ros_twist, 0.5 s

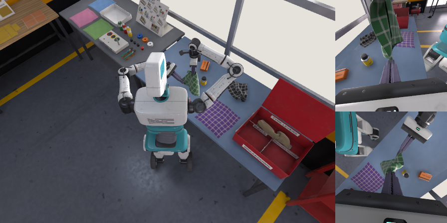R 358 -207 330, 0 0 -100, 100 -8 0, 2. L 408 -126 142, -37 -73 -57, -89 46 0, 2. Base. Camera -618 -163 1489, 48 10 -87, 5 -100 -8

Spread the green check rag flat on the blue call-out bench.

right_twist: {linear: {x: 0.020, y: -0.034, z: -0.037}, angular: {x: 0.00, y: 0.00, z: 0.53}}
right_gripper: {position: 0.000}
left_twist: {linear: {x: 0.119, y: 0.054, z: 0.088}, angular: {x: 0.45, y: -0.24, z: 0.00}}
left_gripper: {position: 0.000}
cmd_vel: {linear: {x: 0.000, y: 0.000}, angular: {z: 0.000}}
